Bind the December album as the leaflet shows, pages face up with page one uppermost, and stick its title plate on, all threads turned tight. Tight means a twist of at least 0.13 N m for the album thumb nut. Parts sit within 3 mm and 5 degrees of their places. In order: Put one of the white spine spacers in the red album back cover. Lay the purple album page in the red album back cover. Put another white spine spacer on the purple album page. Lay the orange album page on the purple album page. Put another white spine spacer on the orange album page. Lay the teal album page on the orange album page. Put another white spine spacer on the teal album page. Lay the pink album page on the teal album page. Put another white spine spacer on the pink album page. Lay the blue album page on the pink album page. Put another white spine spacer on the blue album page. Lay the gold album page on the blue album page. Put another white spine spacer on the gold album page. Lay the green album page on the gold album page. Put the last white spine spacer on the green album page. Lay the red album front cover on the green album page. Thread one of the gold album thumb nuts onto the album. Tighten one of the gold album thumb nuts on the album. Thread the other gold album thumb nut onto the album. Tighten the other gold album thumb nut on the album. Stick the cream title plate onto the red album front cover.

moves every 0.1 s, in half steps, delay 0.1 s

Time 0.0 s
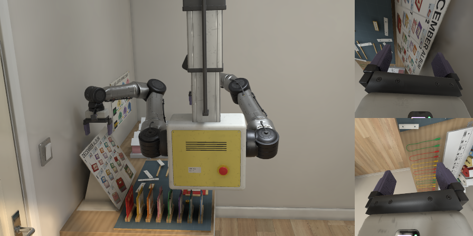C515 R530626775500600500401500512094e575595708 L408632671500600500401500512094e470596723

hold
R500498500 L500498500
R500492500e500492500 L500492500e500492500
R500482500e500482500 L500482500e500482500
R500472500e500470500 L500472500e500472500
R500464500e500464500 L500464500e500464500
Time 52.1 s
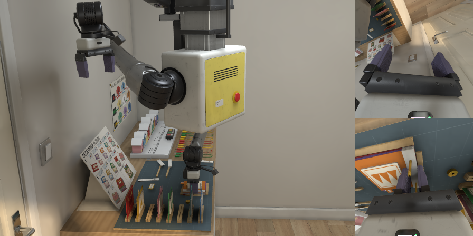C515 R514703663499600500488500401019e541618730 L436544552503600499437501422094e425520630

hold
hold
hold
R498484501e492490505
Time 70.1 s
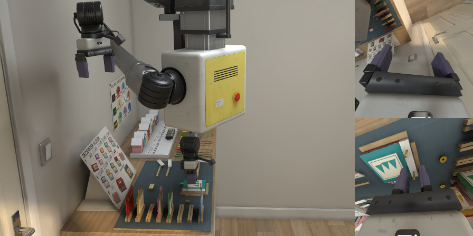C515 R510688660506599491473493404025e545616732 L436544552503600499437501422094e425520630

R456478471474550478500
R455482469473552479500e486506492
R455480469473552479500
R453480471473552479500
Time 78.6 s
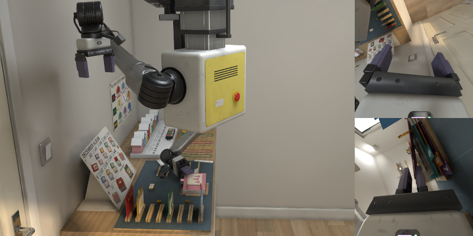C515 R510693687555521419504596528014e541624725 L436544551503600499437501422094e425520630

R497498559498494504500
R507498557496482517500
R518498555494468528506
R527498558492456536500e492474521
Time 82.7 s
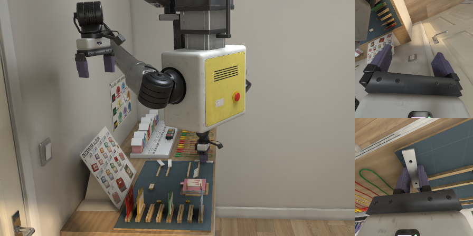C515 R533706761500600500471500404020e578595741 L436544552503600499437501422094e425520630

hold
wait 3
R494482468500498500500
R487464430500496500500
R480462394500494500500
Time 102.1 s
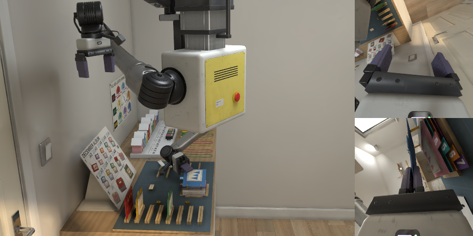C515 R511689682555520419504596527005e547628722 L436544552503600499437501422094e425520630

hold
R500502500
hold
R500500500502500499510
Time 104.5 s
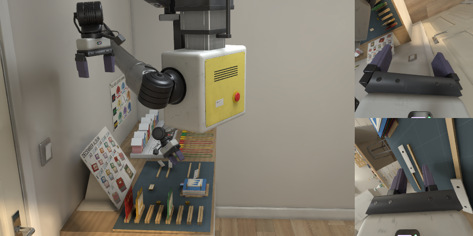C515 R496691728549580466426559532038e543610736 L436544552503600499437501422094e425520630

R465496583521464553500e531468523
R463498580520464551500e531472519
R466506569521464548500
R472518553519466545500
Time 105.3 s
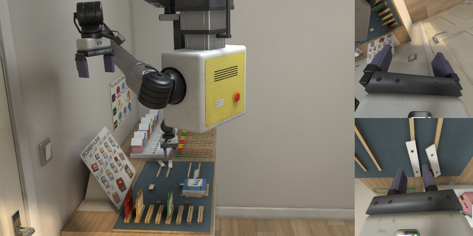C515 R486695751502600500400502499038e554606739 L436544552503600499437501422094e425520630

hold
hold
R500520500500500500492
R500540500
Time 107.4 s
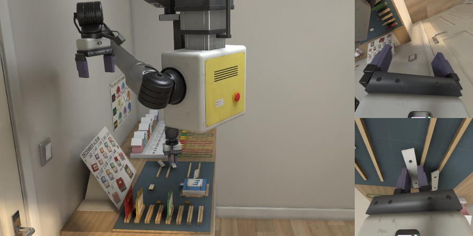C515 R491698733500600501404501472019e559606739 L436544552503600499437501422094e425520630

R541482370497442499500
R539480371497440499500
R541480370500440500500e505506497
R541480370500442500500e494510494
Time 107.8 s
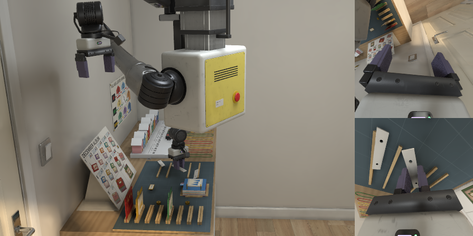C515 R500694707500600501424501435019e563607738 L436544552503600499437501422094e425520630

R539480371497442499500
R539482371497442499500
R538482369500442500500
R539486374500444500500e461542475
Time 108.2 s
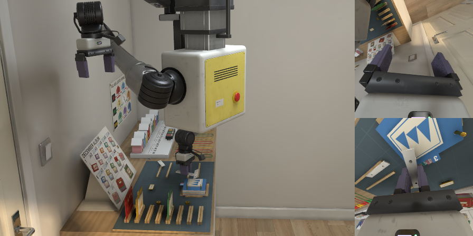C515 R508690680500600500457500410019e559613735 L436544552503600499437501422094e425520630

R534494386500448500500e455544469
R525504413500460500500e463538471
R518510442499474498500e475530476
R509508473499486498500e488516489
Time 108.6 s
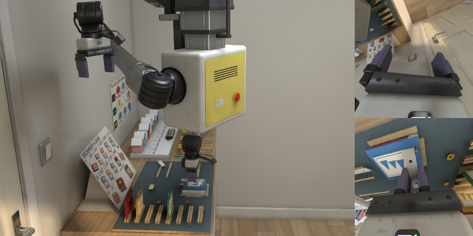C515 R513690661500600500486500401019e552620729 L436544551503600499437501422094e425520630

Re496506498
hold
hold
R498504501
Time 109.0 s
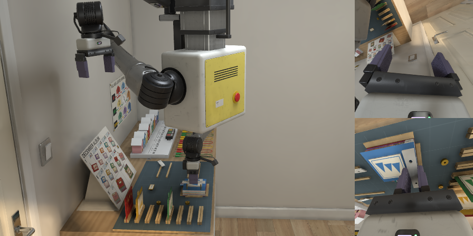C515 R514690660500600500488500401019e551621729 L436544552503600499437501422094e425520630

R498506501499502503500
R500508500
R503510501
R500512500
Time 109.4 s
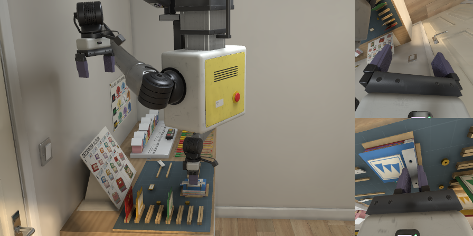C515 R514692660499600500487500401019e552622728 L436544552503600499437501422094e425520630

R500514500
R500526500
R500538500
R499530498
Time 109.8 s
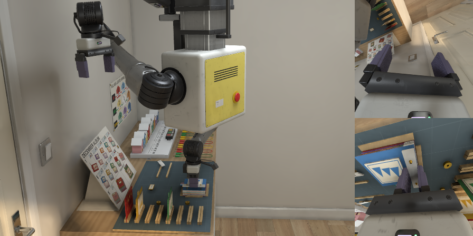C515 R514697660499600500487500401019e552623727 L436544552503600499437501422094e425520630

hold
hold
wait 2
R501500502500500500510
R501500502500500500506
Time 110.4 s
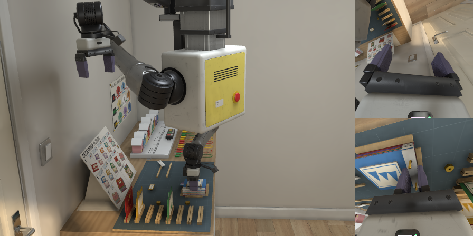C515 R514699660499600500487500401019e552624726 L436544552503600499437501422094e425520630

hold
hold
hold
hold
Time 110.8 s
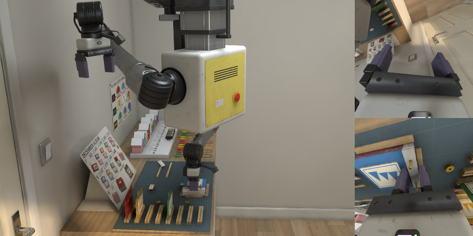C515 R514699660499600500487500401025e552624727 L436544552503600499437501422094e425520630

R497488499
R496462498499502498500e492486510
R484442493494512494505e485482514
R458446486484530486500
R436462477477546482500
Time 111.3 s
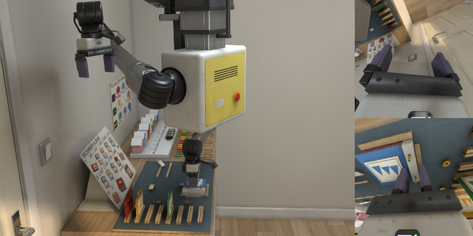C515 R512690659502600497481497402025e550621728 L436544552503600499437501422094e425520630

R424472473472554478500
R424478473472554478500
R425480474472554478500
R424480473470556479500e469512484
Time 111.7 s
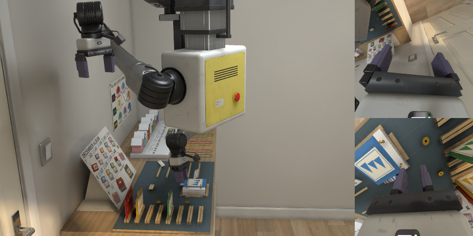C515 R496685654512596475445485418030e543624725 L436544552503600499437501422094e425520630

R422480474470556479500
R420478475472554478500
R421478472472554478500
R419478473470556479500
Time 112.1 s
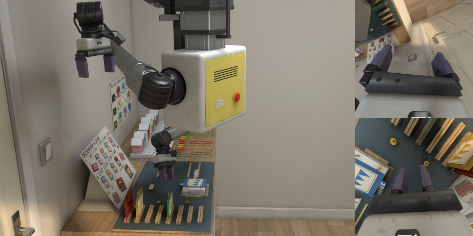C515 R480680648512586451416483449030e537627721 L436544552503600499437501422094e425520630

R420478475470556479500
R423482475472554478500
R426488473473552479500
R442498475475546483500
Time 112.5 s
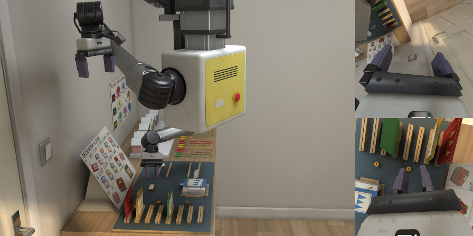C515 R464676643502573431401491489030e533632714 L436544552503600499437501422094e425520630

R468510480483536487500
R489516486490522492500
R497512492495510496500
R499504498
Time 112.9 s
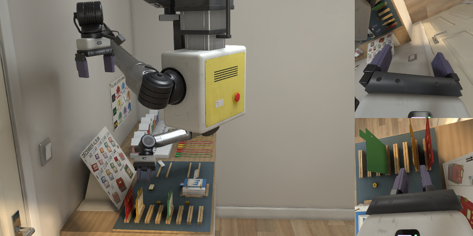C515 R457678639491565424401500512030e534636710 L436544551503600499437501422094e425520630

hold
hold
hold
R499510487
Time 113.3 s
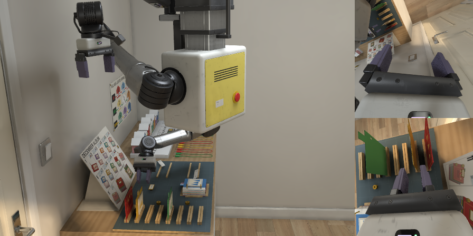C515 R457678639491564424401500512030e534636710 L436544552503600499437501422094e425520630

R497522473500500500492
R495534458
R496538455
R496534460
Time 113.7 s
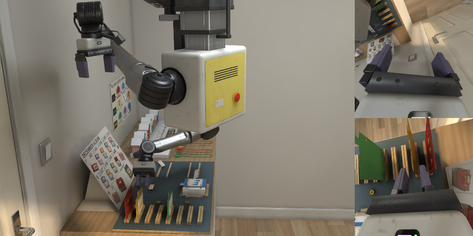C515 R456684632491564424401500512022e532639704 L436544552503600499437501422094e425520630

R498526471
R498512485
hold
hold
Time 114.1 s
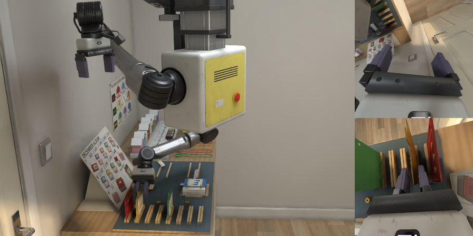C515 R456688628491564424401500512022e531641701 L436544552503600499437501422094e425520630

R500500500500500500478
hold
hold
hold
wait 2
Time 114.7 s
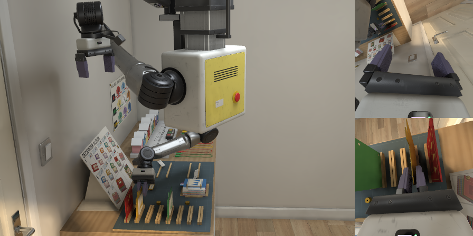C515 R456688628491564424401500512006e531641701 L436544552503600499437501422094e425520630

hold
R503500501500500500500
hold
hold
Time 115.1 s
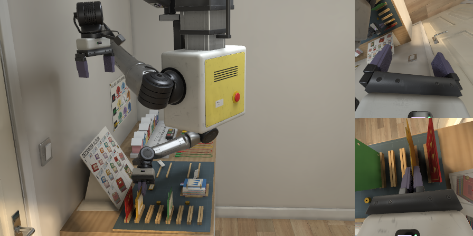C515 R456688628490564424401499512005e531641701 L436544551503600499437501422094e425520630

hold
R502474511e498486520
R504448528
R507432567
R511432597
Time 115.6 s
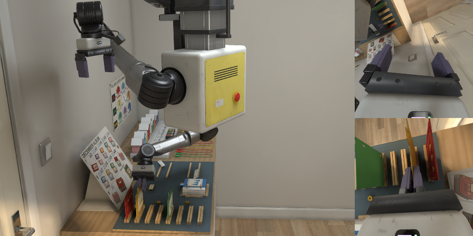C515 R457681632491564424401500512005e532637707 L436544552503600499437501422094e425520630

R515434614
R521440617500500493500
R541460602500504474500
R559482586500506455500
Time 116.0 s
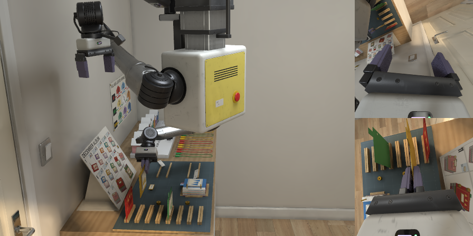C515 R461668655493565424401504513005e540628721 L436544552503600499437501422094e425520630

R572502558500508441500
R573514541500508436500
R574518531501508433500e512482519
R574518531501508433500
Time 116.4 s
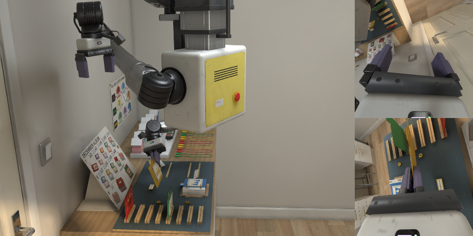C515 R475668666515563424411543518005e545623726 L436544552503600499437501422094e425520630

R572518532502508435500
R573518530502508435500
R573516530502508435500
R572514532502508435500
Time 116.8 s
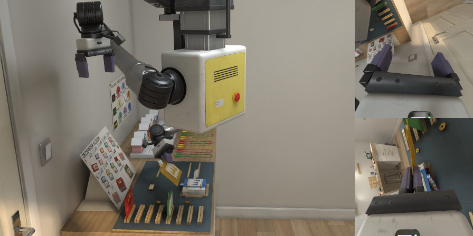C515 R490672673537552423441578524005e548621728 L436544551503600499437501422094e425520630

R570514532502508435500
R569516530503508437500
R565522528502508440500
R558532525500508448500
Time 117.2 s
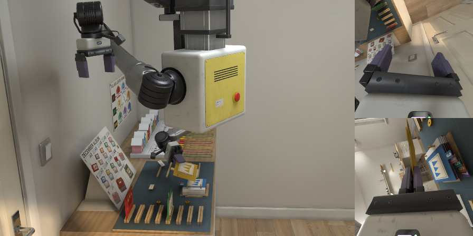C515 R505675679552532421483595527005e552621729 L436544552503600499437501422094e425520630

R536540515500504467500
R515542505
R500528500501500497500
R500512500500500500500
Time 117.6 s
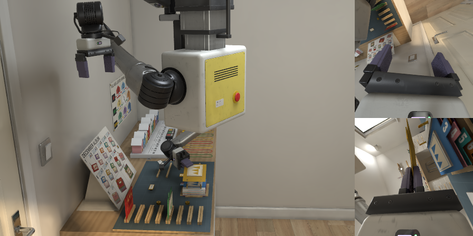C515 R511683682555521419503596527005e551624726 L436544551503600499437501422094e425520630

hold
hold
R497504499
R497508499
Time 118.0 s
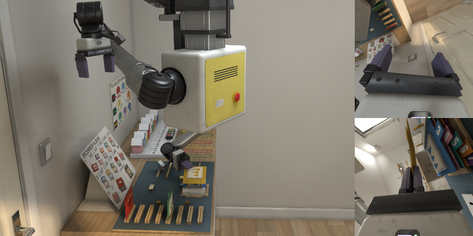C515 R511683682555521419504596527005e550625726 L436544552503600499437501422094e425520630

R497510499
R500510500
R501510502
R500512500
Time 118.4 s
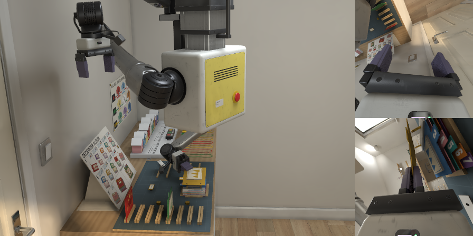C515 R511685682555521419504596527005e549626725 L436544552503600499437501422094e425520630

R500520500
R500526500
R500518500
hold
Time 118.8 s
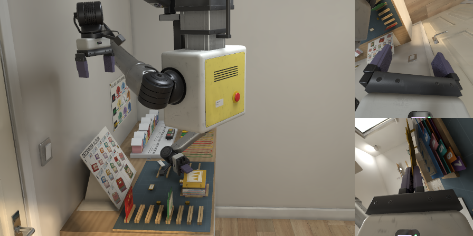C515 R511690682555521419504596527005e548628723 L436544551503600499437501422094e425520630

hold
hold
R500500500500500500510
R500500500500500500509
